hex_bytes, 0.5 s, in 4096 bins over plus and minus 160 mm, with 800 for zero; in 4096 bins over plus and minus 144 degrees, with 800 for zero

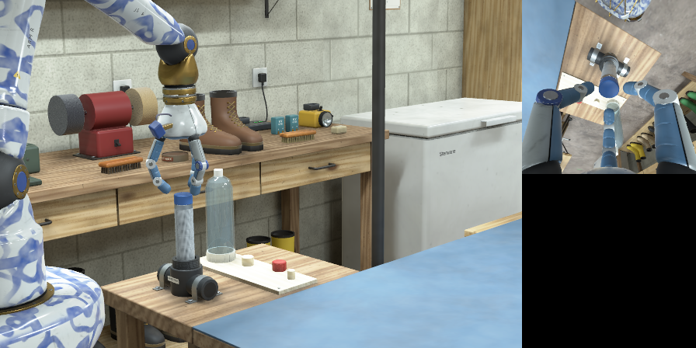R -145 315 1499, 1 100 1, -62 0 79, 48, tips 0 -33 146, 28 16 146, -27 16 146. Base. Camera 515, 0 19 98, 100 2 0

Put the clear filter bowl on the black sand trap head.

3E9AD76A88018017F27FB8007E97FF81480C7FE7F380E7FE800800800
